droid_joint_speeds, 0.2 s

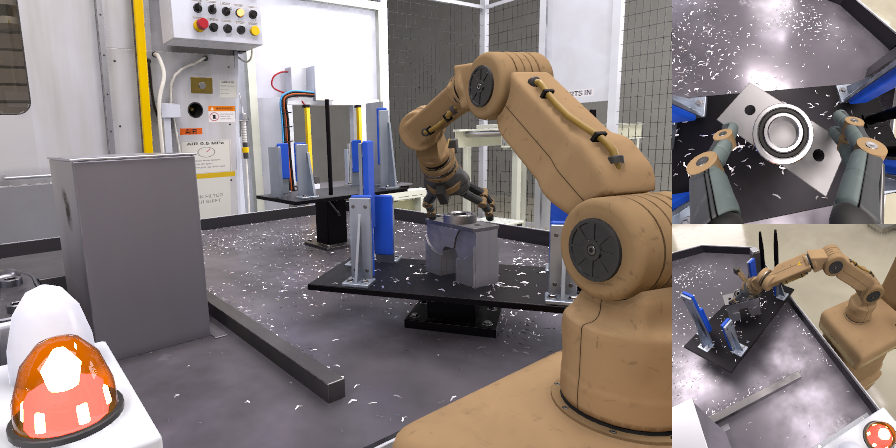R joints 17 42 67 148 -59 -6, 484 -266 219, 25 -67 -70, -89 -44 10, 95, tips 0 -55 122, 10 55 123, -10 54 123. Torso joints 287. Camera -132 438 365, 81 -56 -17, -57 -82 -4

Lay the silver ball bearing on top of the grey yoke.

[0.00, -0.01, 0.01, 0.00, 0.00, 0.00, 0.03, 0.000, -0.006, -0.005, 0.000, 0.000, 0.000, 0.000, 0.000, 0.000, 0.000]
